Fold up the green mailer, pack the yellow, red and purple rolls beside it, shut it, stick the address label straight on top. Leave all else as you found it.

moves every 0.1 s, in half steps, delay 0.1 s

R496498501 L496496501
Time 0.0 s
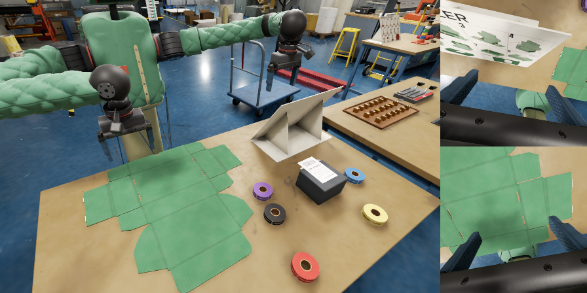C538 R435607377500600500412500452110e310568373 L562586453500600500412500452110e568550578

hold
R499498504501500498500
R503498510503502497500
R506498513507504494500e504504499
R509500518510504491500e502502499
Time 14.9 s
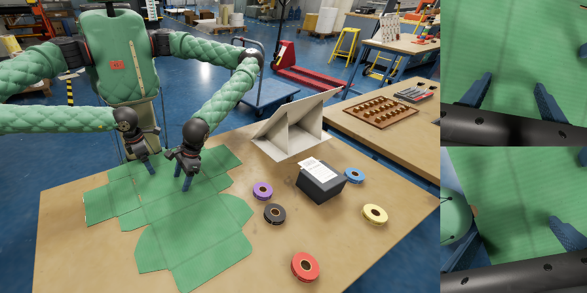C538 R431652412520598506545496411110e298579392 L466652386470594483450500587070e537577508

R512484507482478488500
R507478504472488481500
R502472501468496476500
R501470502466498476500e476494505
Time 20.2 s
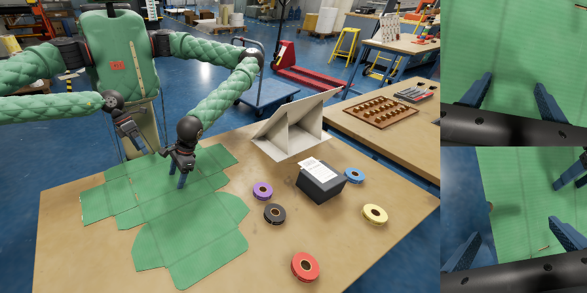C538 R425643421542587475551454427109e283582395 L461652390471594483450500586070e537577508

hold
R513518480502498499500
R523534462502496499500
R518522468
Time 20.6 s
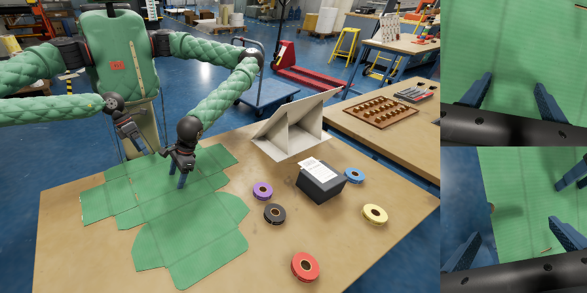C538 R426644419543587476551454427109e283583395 L461652390471594483450500586070e537577508

R508492485
R503472495
R503468495498500499500e506480498
R504462493488502495500
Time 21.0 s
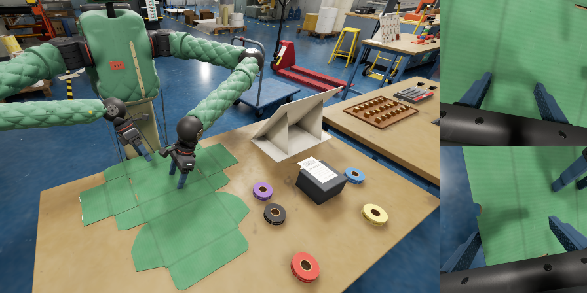C538 R428646415543587477552455427110e284583395 L461652390470594483450500586070e537577508

R505454490481502493500
R512448482481506493500
R517446472482508497500
R519454465484512502500
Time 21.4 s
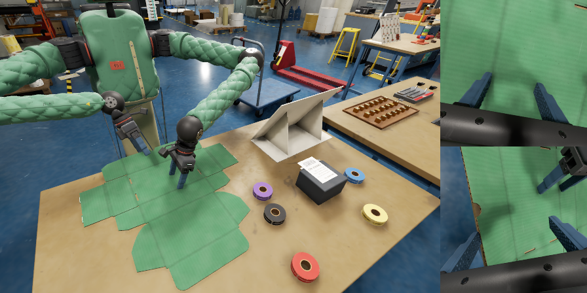C538 R429636412545583468549447431110e285578395 L461652389471594482449500586070e537577508

R520460461487514506485
R521474459490516507500
R521490459492516509476
R524506454495516512500e557494490
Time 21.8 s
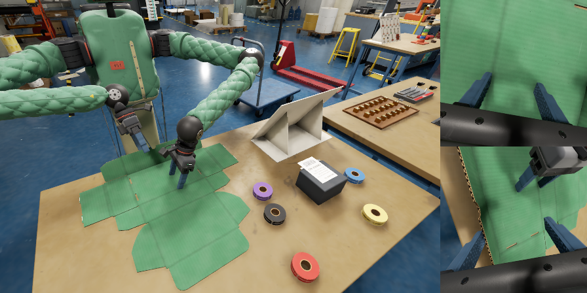C538 R433631406539582459545444431095e291575393 L461652389470594482449500586070e537577508

R527520451500514515480
R527538451509508516500
R524550460516504514490
R515548473518502512500
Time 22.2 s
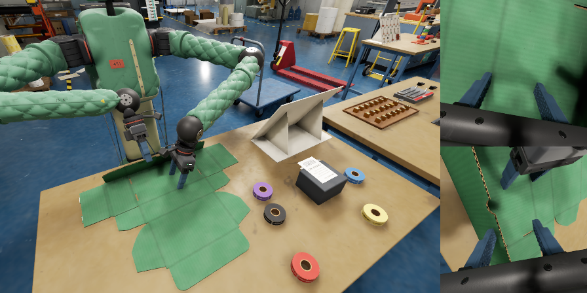C538 R438635396527586457544449426060e301574392 L461652389470594482449500586070e537576508

R508540485515500510500e526514497
R504532493512500507500
R504532493510500505500
R503528495
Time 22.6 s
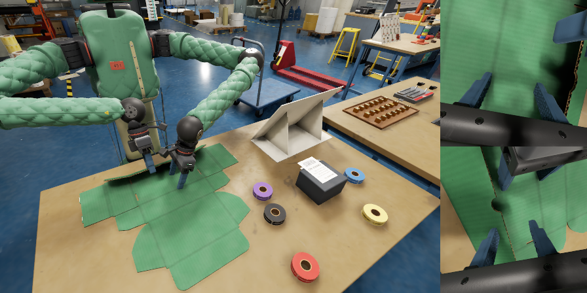C538 R440641392520593468547462420049e306576391 L461652389470594482449500586070e537578508

R499520502502500501510
R484496525508500506500
R467476551518500512525
R448472559525500514500
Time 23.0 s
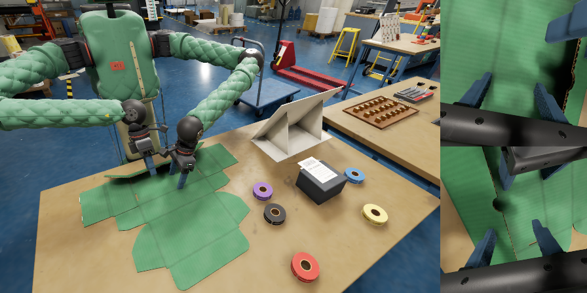C538 R439642393517595473548468418059e306576391 L461652389470594482449500586070e537577508

R433488548528500517514
R419514521525500516500e450508506
R411530494520500511507e434516510
R408534470515500508500e425516513
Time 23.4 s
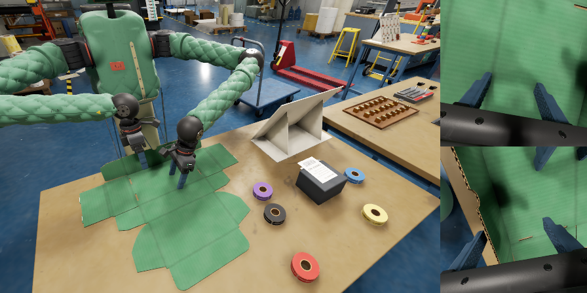C538 R427640402506599490551488415092e299575392 L461652389470594482449500586070e537577508

R409532457510500507506
R412528448508500506500
R421524450505500505500
R447516467505500503500
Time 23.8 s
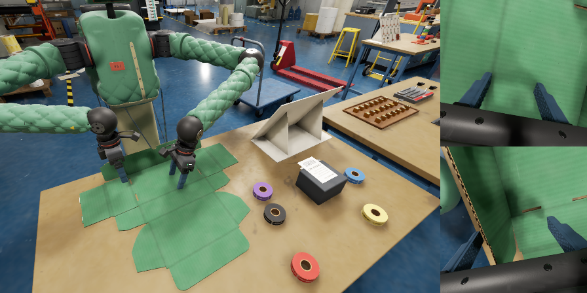C538 R409647394502600498551498414105e282578396 L461652389470594482449500586070e537577508

hold
R501498502 L497520505
hold
hold
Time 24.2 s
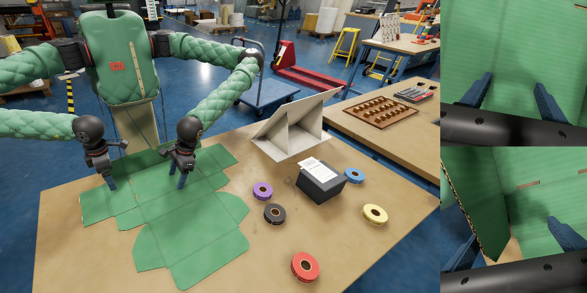C538 R402649390501600501551500414105e276579397 L461652389471594482449500586070e538577508

hold
hold
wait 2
R511500480498500501485e525500493
R521500457499498502474e538500489
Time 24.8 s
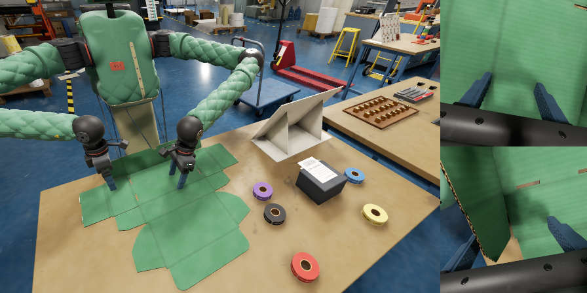C538 R402649389501600501551500414105e276579397 L461652389471594482449500586070e537577508

R528500446e544500485
R531500454498500501469
R539500468
R549492484498500499481
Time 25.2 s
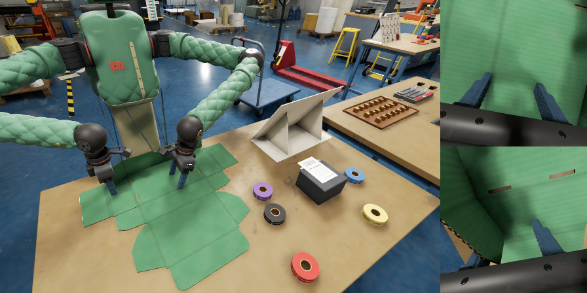C538 R407650379499600500552500414059e282579395 L461652389470594482449500586070e537577508

R555496503500500500500
R557498517502500501484
R552500531510500505500e573508487
R546502537518500512485e578508488
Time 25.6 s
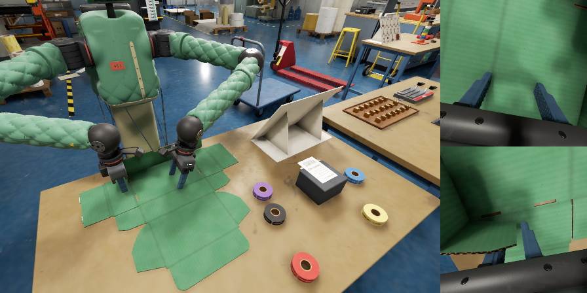C538 R418650380499600501552502414025e293579393 L461652389470594482449500586070e537577508

R535502548523500514500e570508490
R521504559525500516491
R509498560523500514500
R501496560523500514500
